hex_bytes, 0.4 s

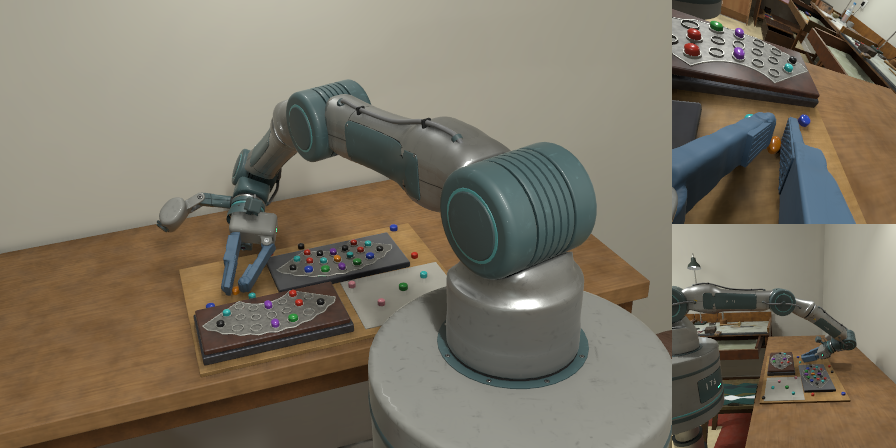R -239 728 1168, -15 48 -86, -98 -16 9, 11. Base. Camera 755, -4 47 88, 100 8 0

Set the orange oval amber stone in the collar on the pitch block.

8928057CC800800800EA5800800800
